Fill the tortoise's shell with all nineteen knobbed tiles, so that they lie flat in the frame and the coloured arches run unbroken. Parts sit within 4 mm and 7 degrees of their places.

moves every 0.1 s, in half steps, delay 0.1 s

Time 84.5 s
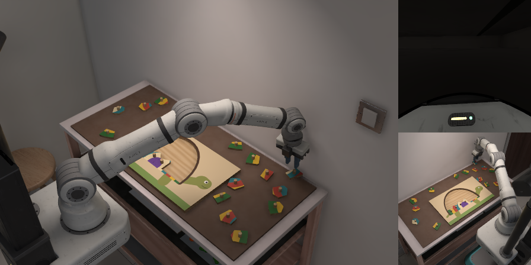C540 R577801565511599512573501431026e485719531

R506504501
hold
hold
R500500500
hold
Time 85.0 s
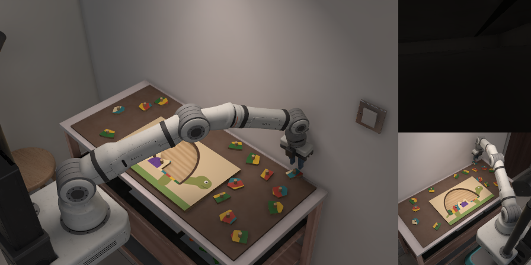C540 R580801565512599512569500428026e486723531

hold
R498510500
R496522502
R495534505
R495536505
R496532502
R498524500500500500474
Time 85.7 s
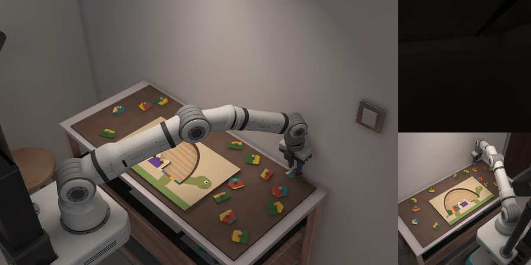C540 R579807566512599512569500428026e487724532

hold
R500504498
hold
hold
hold
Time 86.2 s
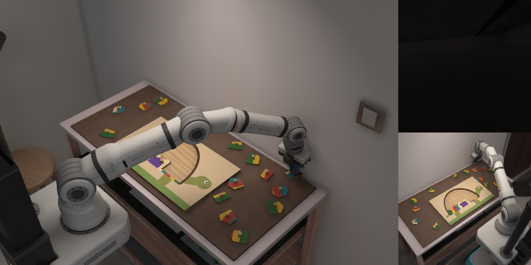C540 R579810566512599512569500428011e487725532

R500498500
R500492500
R498480500
R494460501
R482444502
R456450503500496500500
